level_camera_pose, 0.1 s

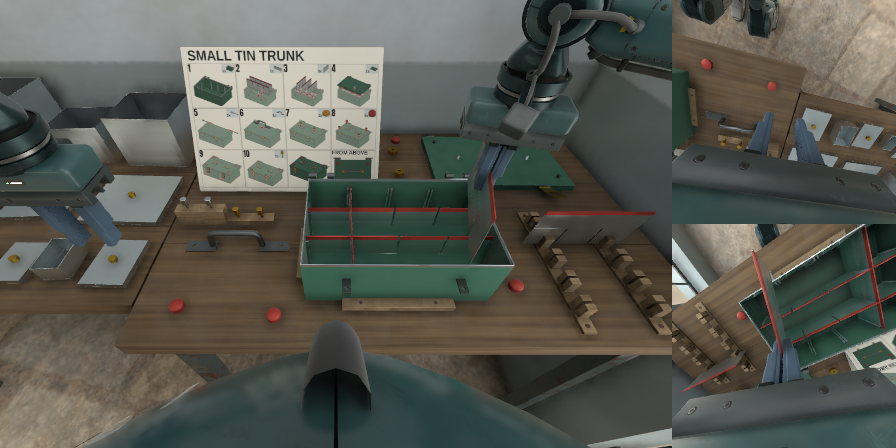R 213 280 335, 1 100 0, -96 1 27, 1. L -307 295 246, 0 100 0, -100 0 0, 30. Base. Head 0 48. Camera 1285, 0 74 67, 100 0 0
R553570334501600500404501527001 L423574312500600500400500500030 B500500500 E500500

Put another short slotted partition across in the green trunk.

R540570336500600500400500501000 L423574311
